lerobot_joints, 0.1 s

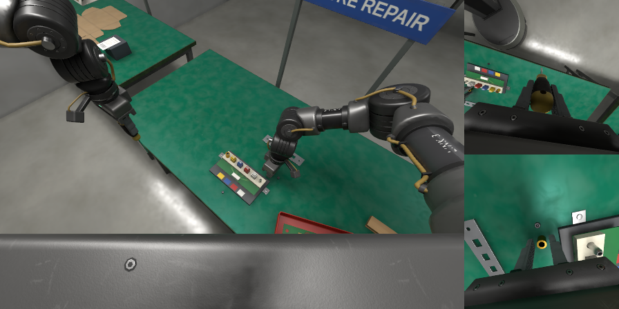R joints 71 20 -114 90 -60 -18 111, 456 -163 799, 0 0 -100, -74 67 0, 30. L joints 112 42 -120 117 -70 9 125, 471 301 1075, -1 0 -100, 60 80 0, 32. Torso joints 849. Base. Head 0 60. Camera 117 0 1528, 50 0 -87, 0 -100 0
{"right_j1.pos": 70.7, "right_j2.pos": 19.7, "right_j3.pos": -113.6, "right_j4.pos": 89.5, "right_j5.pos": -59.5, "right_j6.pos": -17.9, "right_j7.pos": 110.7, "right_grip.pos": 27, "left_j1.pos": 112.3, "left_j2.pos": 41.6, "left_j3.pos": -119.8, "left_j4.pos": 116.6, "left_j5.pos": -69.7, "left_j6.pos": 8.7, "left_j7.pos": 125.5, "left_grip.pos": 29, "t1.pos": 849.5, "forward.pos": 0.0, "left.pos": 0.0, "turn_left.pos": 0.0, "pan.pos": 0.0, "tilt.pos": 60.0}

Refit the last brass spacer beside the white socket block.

{"right_j1.pos": 70.7, "right_j2.pos": 19.6, "right_j3.pos": -113.6, "right_j4.pos": 89.4, "right_j5.pos": -59.5, "right_j6.pos": -17.8, "right_j7.pos": 110.6, "right_grip.pos": 9, "left_j1.pos": 112.4, "left_j2.pos": 41.6, "left_j3.pos": -119.8, "left_j4.pos": 116.6, "left_j5.pos": -69.8, "left_j6.pos": 8.7, "left_j7.pos": 125.5, "left_grip.pos": 0, "t1.pos": 849.5, "forward.pos": 0.0, "left.pos": 0.0, "turn_left.pos": 0.0, "pan.pos": 0.0, "tilt.pos": 60.0}
